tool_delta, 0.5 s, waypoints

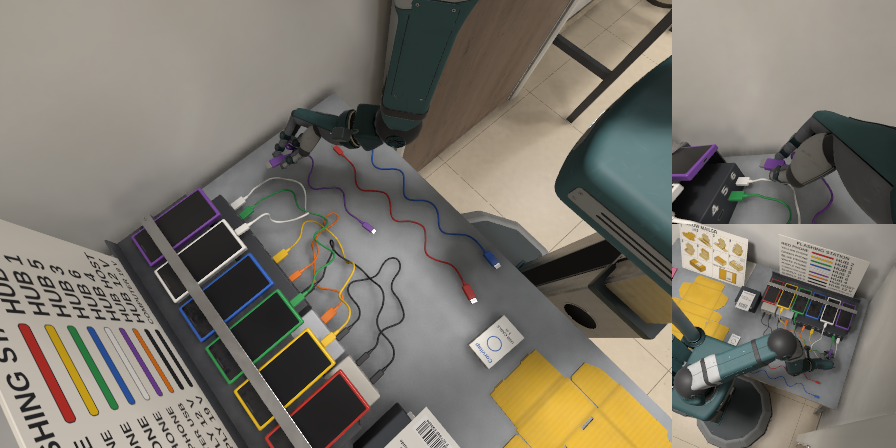R -135 593 332, -71 56 -43, -50 3 87, 5, tips 11 31 125, 16 56 127, 6 45 63. Base. Camera 719, -5 95 31, 100 5 0

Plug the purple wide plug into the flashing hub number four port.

R476472566509497495495t506525492i504477491m500500500 B500500500
